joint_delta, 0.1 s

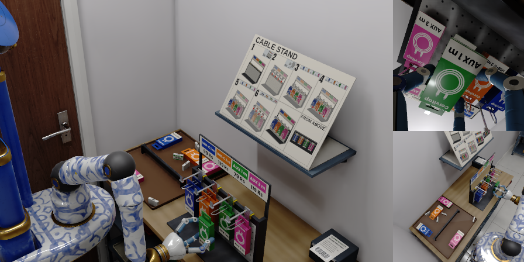R joints 75 52 -12 113 100 98 106, 340 -408 121, 100 -1 1, 1 100 -1, 64, tips 0 -48 147, 31 19 145, -30 20 145. Torso joints 477. Base. Camera -404 -1342 1290, 51 67 -54, 79 -61 0

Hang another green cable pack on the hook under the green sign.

R495500503499505495502485t500516498i501490499m499490499 B500500500
